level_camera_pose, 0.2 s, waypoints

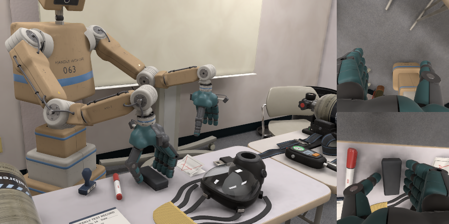R -41 521 992, 10 99 2, 81 -10 57, 70, tips 0 -49 180, 43 46 184, 14 46 184, -14 46 184, -43 46 184. L 189 522 1493, 0 100 0, -38 0 -93, 156, tips 0 97 180, 43 -93 183, 14 -93 183, -14 -93 183, -43 -93 183. Camera 1295, 1 29 96, 100 -4 0
R490630498510599502581490557070t500500500i500500500m500500500r500500500l500500500 L547631623500600500462500407156t500500500i500500500m500500500r500500500l500500500

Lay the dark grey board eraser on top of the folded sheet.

R490630498510599502581490557052t500510500i500489500m500489500r500489500l500489500
